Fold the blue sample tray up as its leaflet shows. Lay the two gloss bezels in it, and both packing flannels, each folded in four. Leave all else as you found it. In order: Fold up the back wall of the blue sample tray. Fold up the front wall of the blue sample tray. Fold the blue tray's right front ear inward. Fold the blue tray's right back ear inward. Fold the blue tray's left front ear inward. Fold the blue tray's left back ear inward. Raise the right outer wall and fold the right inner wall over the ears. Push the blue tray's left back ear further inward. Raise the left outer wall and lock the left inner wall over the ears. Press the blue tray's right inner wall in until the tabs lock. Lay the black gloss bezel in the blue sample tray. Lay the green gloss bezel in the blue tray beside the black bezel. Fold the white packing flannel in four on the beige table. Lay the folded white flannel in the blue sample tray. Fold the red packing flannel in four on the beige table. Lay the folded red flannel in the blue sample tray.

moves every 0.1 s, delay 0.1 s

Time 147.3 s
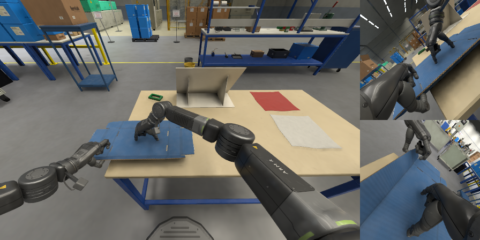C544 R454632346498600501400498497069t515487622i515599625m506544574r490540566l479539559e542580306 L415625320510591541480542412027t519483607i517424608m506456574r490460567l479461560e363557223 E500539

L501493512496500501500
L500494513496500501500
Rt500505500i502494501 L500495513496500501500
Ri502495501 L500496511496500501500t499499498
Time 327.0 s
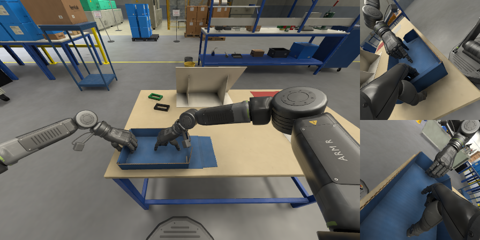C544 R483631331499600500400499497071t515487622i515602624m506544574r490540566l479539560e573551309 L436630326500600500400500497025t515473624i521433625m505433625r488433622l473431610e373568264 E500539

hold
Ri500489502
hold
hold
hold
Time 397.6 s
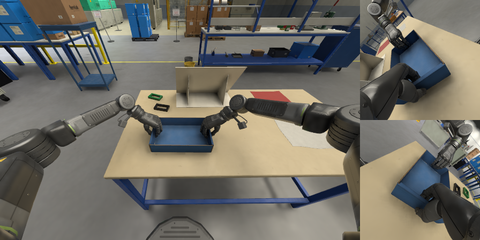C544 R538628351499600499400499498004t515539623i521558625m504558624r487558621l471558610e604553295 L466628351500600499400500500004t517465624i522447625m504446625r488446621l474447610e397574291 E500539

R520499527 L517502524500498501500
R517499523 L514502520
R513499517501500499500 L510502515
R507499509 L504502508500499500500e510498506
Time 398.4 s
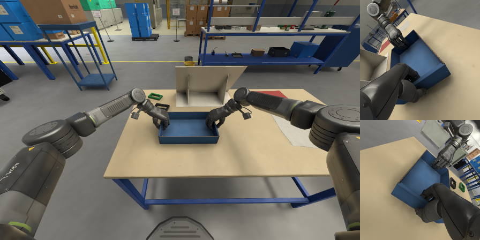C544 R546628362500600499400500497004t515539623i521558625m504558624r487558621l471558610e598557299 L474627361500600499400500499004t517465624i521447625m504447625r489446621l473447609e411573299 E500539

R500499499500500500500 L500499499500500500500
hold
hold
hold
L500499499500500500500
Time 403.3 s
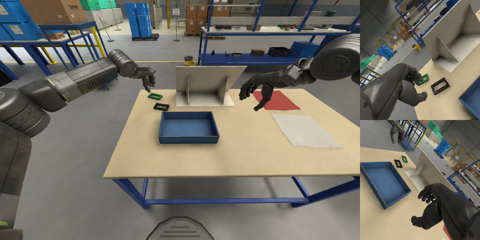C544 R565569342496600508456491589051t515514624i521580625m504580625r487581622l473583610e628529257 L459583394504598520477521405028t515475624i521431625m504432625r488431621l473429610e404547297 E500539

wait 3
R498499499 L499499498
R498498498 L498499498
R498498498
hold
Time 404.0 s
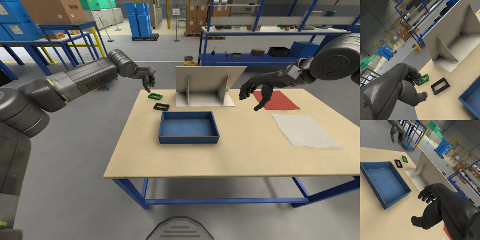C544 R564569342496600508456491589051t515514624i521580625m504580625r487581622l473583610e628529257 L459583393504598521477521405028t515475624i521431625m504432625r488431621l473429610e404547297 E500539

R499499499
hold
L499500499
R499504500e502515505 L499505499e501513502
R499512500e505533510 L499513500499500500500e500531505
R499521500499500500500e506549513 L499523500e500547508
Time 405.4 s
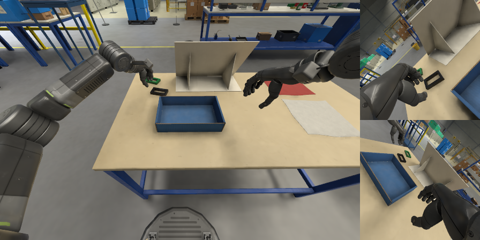C549 R564568332496600507456492589051t515514624i521580625m504580625r487581622l473583610e631544255 L459583383504598520477520405028t515475624i521431625m504432625r488431621l473429610e403562291 E500539

R499521499e501539510 L499520499e501541509
R500519497e501540511 L499518498e502542510
R500514497e500541514 L500514497e504542511
R500506497501500500500e499533514 L500504497e505532510
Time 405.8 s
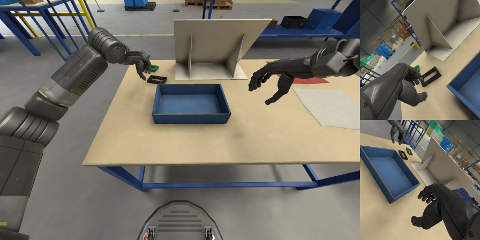C553 R564565324496600507456492589051t515514624i521580625m504580625r487581622l473583610e632547251 L459580376504598520477520405028t515475624i521431625m504432625r488431621l473429610e403566287 E500539

R499499497e498519510 L500496498501500500500e505517506
Le504506502
hold
hold
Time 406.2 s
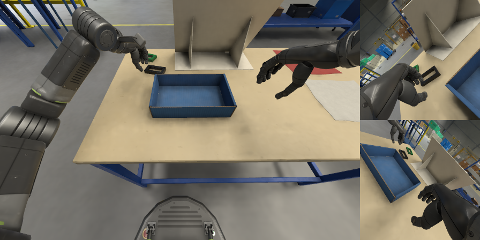C555 R565559319496600508456491589051t515514624i521580625m504580625r487581622l473583610e632549250 L459573371504598521477521405028t515475624i521431625m504432625r488431621l473429610e404567285 E500539

hold
L504502510499500500500r500501500
L508502519t500498500i500502500m500501500r500502500l500501500
R499499499 L513503529498500500500t500495499
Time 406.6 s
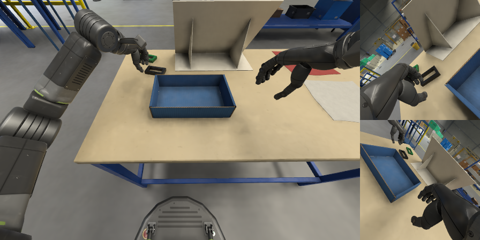C555 R565559320496600508456491589051t515514624i521580625m504580625r487581622l473583610e632549250 L459574372504598520477520405028t515475624i521431625m504432625r488431621l473429610e405567286 E500539

L514506533498500500500t500498500m500502500l500502500
L514510535497500500500t500497500i500501500r500501500
L513514534t500493498i500504499m500503499r500501500
L512519531498500501500t500499500i500501500m500501500
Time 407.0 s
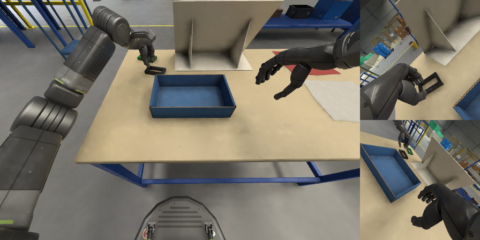C555 R565559320496600508456491589051t515514624i521580625m504580625r487581622l473583610e632549250 L464576384504599516477517404023t515472624i521433625m504434625r488433621l473431610e416564292 E500539

L510523528t500502500
L507522521499500500500t500504501
L503519513499500500500
L501511505
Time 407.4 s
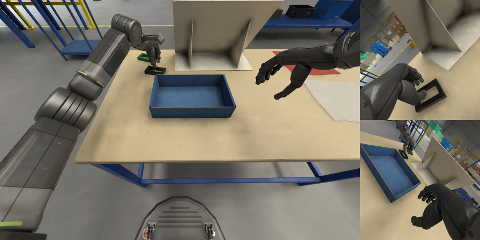C555 R565559320496600508456491589051t515514624i521580625m504580625r487581622l473583610e632549250 L468584395504599514476514404021t515471624i521435625m504435625r488434621l473431610e429561296 E500539

L500504501
hold
hold
L499500499
L499502499
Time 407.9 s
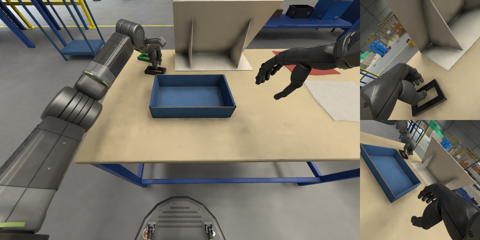C555 R565559320496600508456491589051t515514624i521580625m504580625r487581622l473583610e632549250 L469587397504599513476513404022t515472624i521435625m504435625r488434621l473431610e432561297 E500539

L499504498
L499505498
L499505498501500500500
L499505498
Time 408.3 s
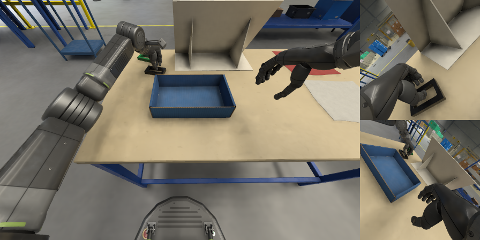C555 R565559320496600508456491589051t515514624i521580625m504580625r487581622l473583610e632549250 L469589397504599513476513404022t515472624i521435625m504435625r488434621l473431610e431562296 E500539

L499505498
L499504499
hold
L499501499
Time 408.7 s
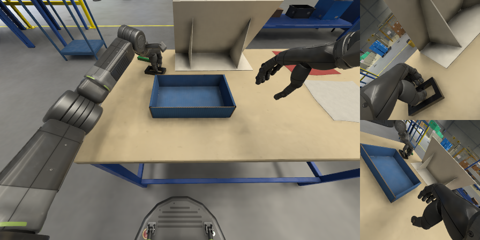C555 R565559320496600508456491589051t515514624i521580625m504580625r487581622l473583610e632549250 L469591397503599514476514404022t515472624i521435625m504435625r488434621l473431610e431564296 E500539

hold
hold
Lt500496500i500504500m500505500r500504500l500505500
hold
Lt500496500i500504500m500505500r500504500l500506500
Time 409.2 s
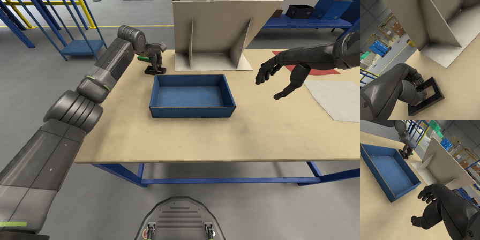C555 R565560320496600508456491589051t515514624i521580625m504580625r487581622l473583610e632549250 L469591397503599514476514404018t515470624i521437625m504437625r488436621l473434610e431564296 E500539

Lt500496500i500505500m500505500r500504500l500506500
Lm500505500r500504500l500506500
Lt500496500i500505500m500506500r500504500l500506500
Lt500501500i500505500m500500499r500504500l500506500
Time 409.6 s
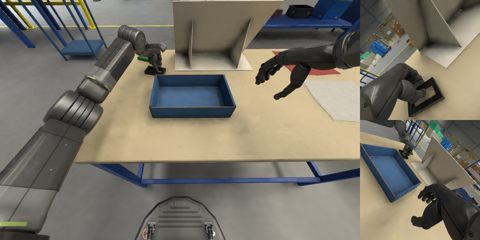C555 R565560320496600508456491589051t515514624i521580625m504580625r487581622l473583610e632549250 L469591397503599514476514404010t515467624i521442625m504442626r488441621l473442610e431564296 E500539

Lt500495499i500502499m501502499r500507500
Lt501488496i499505497m501503498
Lt502482494i499507497m500505498r500502499
Li499508497r500502499
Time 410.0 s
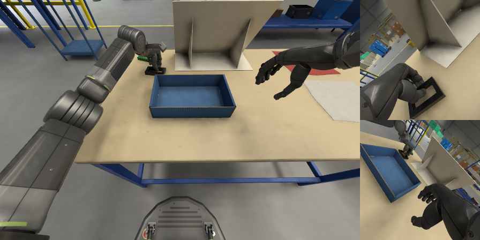C555 R565560320496600508456491589051t515514624i521580625m504580625r487581622l473583610e632549250 L469591397503599514476514404008t516466624i521442625m504444625r488446622l473446610e431564296 E500539

Lt501484494i500509497
Li500510496m501505498
hold
Lt500485495
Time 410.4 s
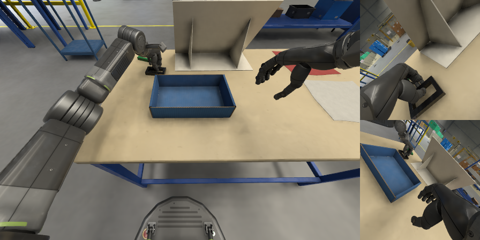C555 R565560320496600508456491589051t515514624i521580625m504580625r487581622l473583610e632549250 L469591397503599514476514404007t516465624i521442625m504444625r487446622l473447610e431564296 E500539

hold
hold
Le498496500
Le495491501
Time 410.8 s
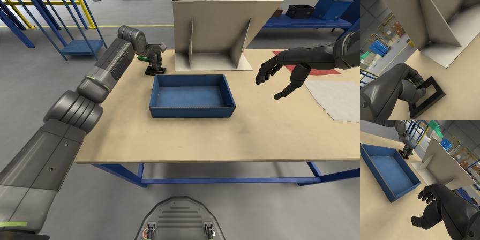C555 R565560320496600508456491589051t515514624i521580625m504580625r487581622l473583610e632549250 L469591397503599514476514404007t516465624i522442625m504444625r487446622l473447610e431564296 E500539

Le493487501
Le493485500
Le494484500
Le495483500
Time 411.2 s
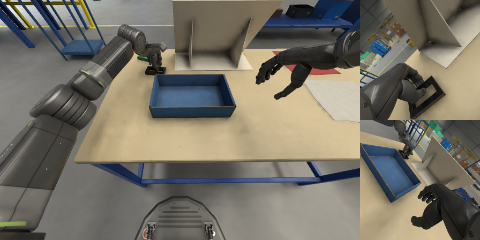C555 R565559320496600508456491589051t515514624i521580625m504580625r487581622l473583610e632549250 L469591397503599514476514404007t516465624i522442625m504444625r487446622l473447610e428559296 E500539

Le497484500
Lt499485495m500504499r501503499e498484500
Le499484500
Le499484500
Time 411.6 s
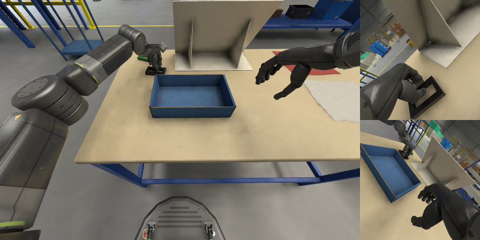C555 R565559320496600508456491589051t515514624i521580625m504580625r487581622l473583610e632549250 L469591397503599514476514404007t516465624i522442625m504444625r488446622l473447610e426553296 E500539

hold
hold
hold
hold
L499494499
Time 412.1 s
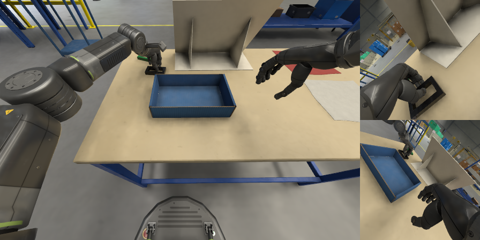C555 R565559319496600508456491589051t515514624i521580625m504580625r487581622l473583610e632549250 L469591396503599514476514404007t516465624i522442625m504444626r488446622l473447610e425548296 E500539

L500487498
L501477496
L502469493501499500500e498483498
L503463486500498500500e493478495
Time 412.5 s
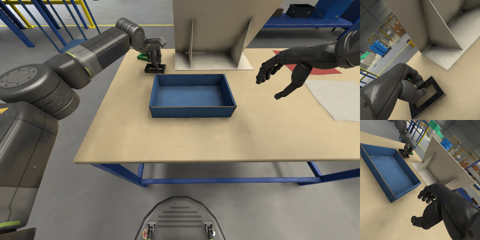C555 R565559319496600508456491589051t515514624i521580625m504580625r487581622l473583610e632549250 L469586396503599514476514404007t516466624i522443625m504444625r488446622l473447610e425546296 E500539

L506461479500497500500
L509464472
L511468467500498500500
L512473463500497500500
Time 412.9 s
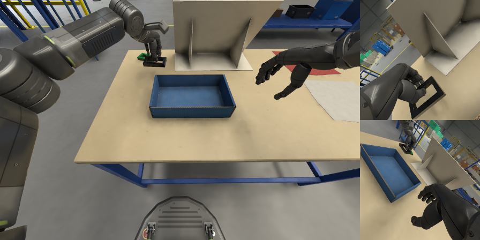C555 R565559320496600508456491589051t515514624i521580625m504580625r487581622l473583610e632549250 L472573388503599514479514403007t516466624i522443625m504444625r488446622l473447610e421538294 E500539

L513477460500497500500
L515482459499497500500e488483491
L515486458499498500500t498484494i499508497
L515490457499498500500
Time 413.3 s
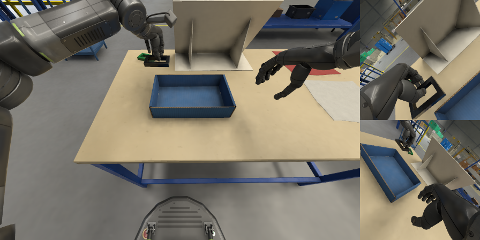C555 R565560320496600508456491589051t515514624i521580625m504580625r487581622l473583610e632549250 L478565374502599514483515402007t516466624i521443625m504444625r488446622l473447610e414532290 E500539

L515494456500498500500
L515497456500497500500
L516501456e498490496
L515506457499497500500
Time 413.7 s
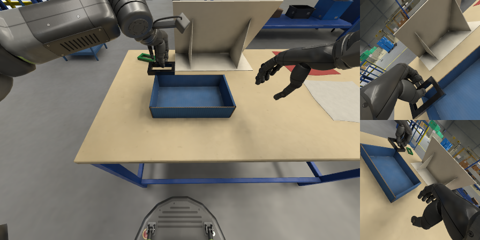C555 R565560320496600508456491589051t515514624i521580625m504580625r487581622l473583610e632549250 L484563357502599515486515402007t515465624i521442625m504444626r488446622l473447610e410528287 E500539

L515511458
L514518460499497500500
L512524463
L509533471500497500500
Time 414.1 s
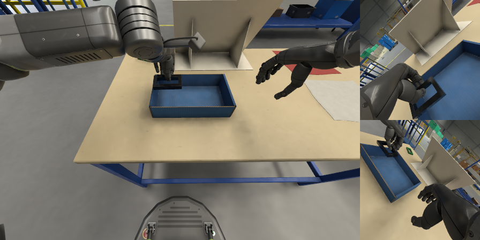C555 R565559320496600508456491589051t515514624i521580625m504580625r487581622l473583610e632549250 L490568341501599514490514402007t515465624i521442625m504444626r488446622l473447610e410526286 E500539

L507537479e505512506
L504534488499498500500t501484495r500503498
L501526494
L499514498
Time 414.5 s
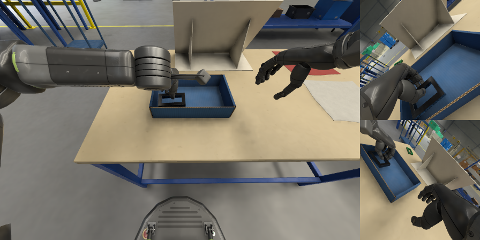C555 R565560320496600508456491589051t515514624i521580625m504580625r487581622l473583610e632549250 L493581335501599514493514401007t515465624i521442625m504444626r488447621l473447610e412530289 E500539

L499506499500499500500
hold
hold
hold
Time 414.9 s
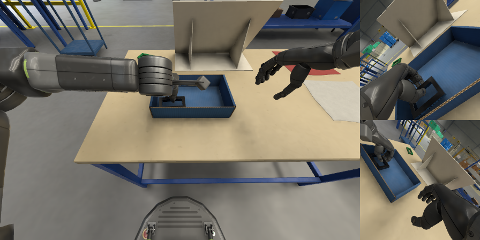C555 R565560320496600508456491589051t515514624i521580625m504580625r487581622l473583610e632549250 L493584334501599514494514401007t515465624i521442625m504444626r488447621l473447610e412532290 E500539

hold
hold
L499498500
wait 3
L499507499
L499514499
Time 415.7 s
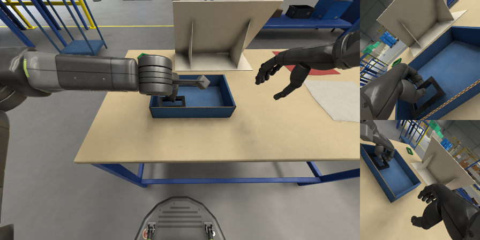C555 R565560320496600508456491589051t515514624i521580625m504580625r487581622l473583610e632549250 L493584335501599514494514401007t515465624i521442625m504444626r488447621l473447610e412532290 E500539

L499513499500500499500
hold
hold
L499499499
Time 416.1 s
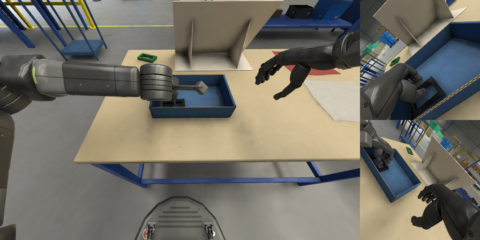C555 R565560320496600508456491589051t515514624i521580625m504580625r487581622l473583610e632549250 L493588335501599514494514401007t515465624i521442625m504444626r488447621l473447610e412535290 E500539

hold
L499500499
L499502499
L499504499
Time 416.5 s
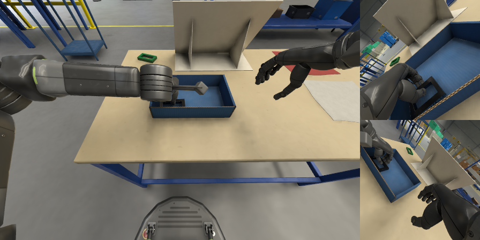C555 R565560320496600508456491589051t515514624i521580625m504580625r487581622l473583610e632549250 L493589335501599514494514401007t515465624i521442625m504444626r488447621l473447610e412535290 E500539

L499506499
L499506499500500501500
L499504499
L499499499500500500500
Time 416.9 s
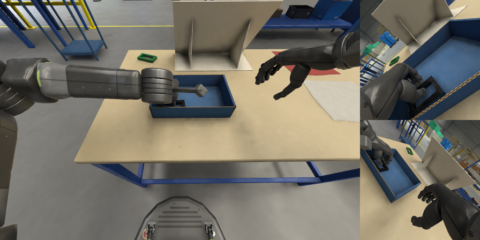C555 R565560320496600508456491589051t515514624i521580625m504580625r487581622l473583610e632549250 L493590335501599514494514401007t515464624i521441625m504444626r488446621l473447610e412536291 E500539

hold
hold
hold
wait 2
Lt501488496i500508498m500504498r500502499
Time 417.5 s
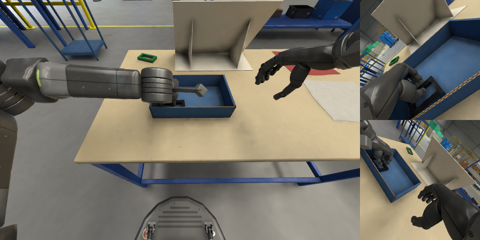C555 R565560320496600508456491589051t515514624i521580625m504580625r487581622l473583610e632549250 L493590335501599514494514401008t515465624i521441626m504443626r487445621l473447610e412536291 E500539

Lt500495499i500503499m500502499r500501500
Lt500501500i500499500m500499500r500499500
Lt500501500m500499500r500499500l500498500
Lt500502500i500498500m500498500r500498500l500497500
Lt500502500i500498500m500498500r500497500l500497500
Lt500505500i500495500m500494500r500494500l500494500
Lt500507500m500493500r500492500l499491500
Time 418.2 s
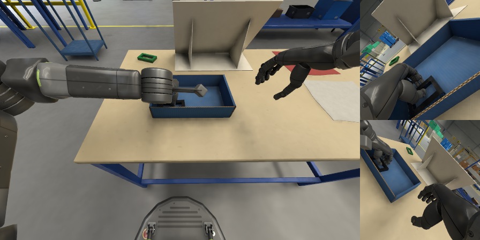C555 R565560320496600508456491589051t515514624i521580625m504580625r487581622l473583610e632549250 L493590335501599514494514401013t515467624i521438626m504441626r487442621l473443610e412536290 E500539

Lt500507500i500498500m500495499r500493500l500493500
Lt500506500l500493500
L499498499
L499494499t500503501
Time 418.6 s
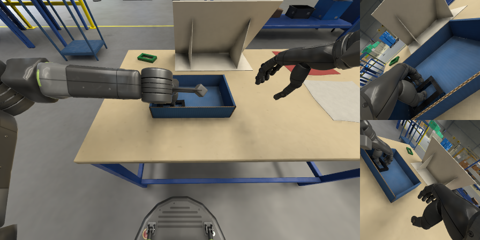C555 R565560320496600508456491589051t515514624i521580625m504580625r487581622l473583610e632549250 L493590335501599514494514401023t515473624i521435626m504435625r487435621l473434610e412536290 E500539

L499488499
L499479499t500498500
L500474499t500496500
L500479499i500499500
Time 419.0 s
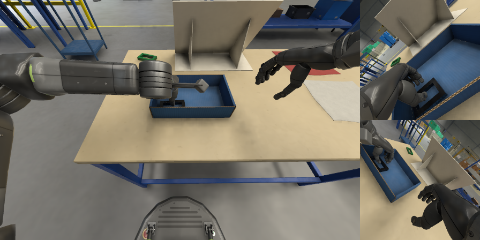C555 R565560320496600508456491589051t515514624i521580625m504580625r487581622l473583610e632549250 L493585335501599514494514401025t515475624i521435626m504435625r487434621l473432610e412535290 E500539

hold
hold
hold
L497486502500501500500
L494472505500503500500e495487494
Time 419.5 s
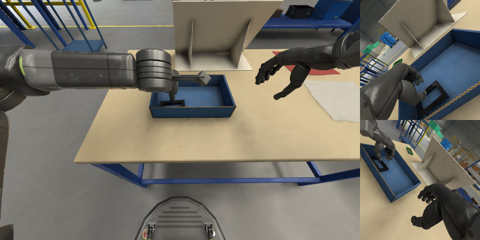C555 R565560320496600508456491589051t515514624i521580625m504580625r487581622l473583610e632549250 L493582335501599514494514401022t515472624i521434626m504435625r487434621l473432610e412532289 E500539

L486462514501504500500e489484490
L479465521500505500500
L472472530500506500500
L468480535500506500500
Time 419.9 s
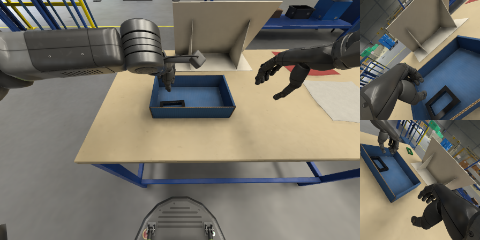C554 R564560320496600508456491589051t515514624i521580625m504580625r487581622l473583610e632549251 L489571340501599514489514402022t515472624i521434626m504435625r487434621l473432610e408528287 E500539

L466488538500506500500
L466493539500505500500
L466498538501505500500e490507496
L466500539501505500500
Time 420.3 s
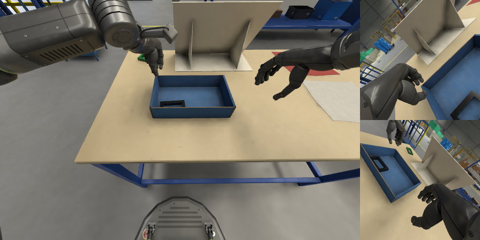C555 R565560320496600508456491589051t515514624i521580625m504580625r487581622l473583610e632549250 L476565354502599513481513403022t515472624i521434626m504435625r487434621l473432610e402530284 E500539

L466502539501506500500
L467504540500506499500
L467506540501506500500
L468507540501505500500
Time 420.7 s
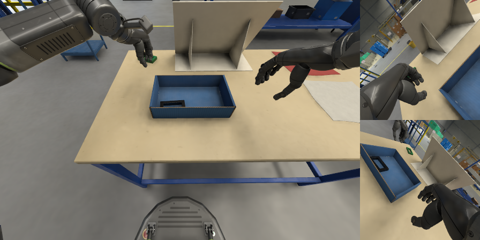C555 R565560320496600508456491589051t515514624i521580625m504580625r487581622l473583610e632549250 L464566369503599513474513404022t515472624i521434626m504435625r487434621l473432610e400534283 E500539

L468508540501505500500
L470508539500505500500
L475506533501505500500
L482504524
